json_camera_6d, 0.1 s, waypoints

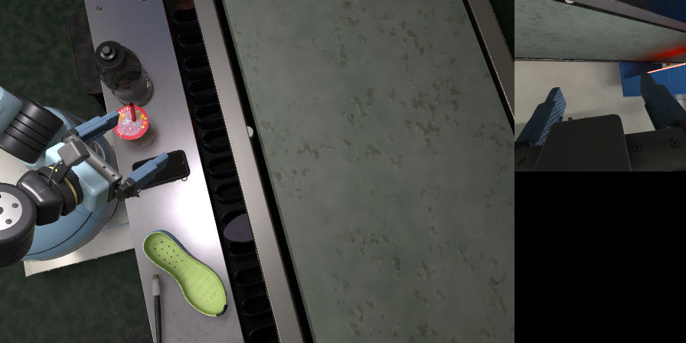R -187 -45 681, 55 -50 67, -76 -63 16, 94. Camera 1277, 0 -19 -98
{"arm": {"position": [-0.187, -0.045, 0.681], "rotation": [-0.341, 0.601, 0.722, -0.763, -0.626, 0.160], "gripper": 0.094}}

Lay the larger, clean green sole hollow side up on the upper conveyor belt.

{"arm": {"position": [-0.187, -0.045, 0.681], "rotation": [-0.341, 0.601, 0.722, -0.763, -0.626, 0.160], "gripper": 0.094}}
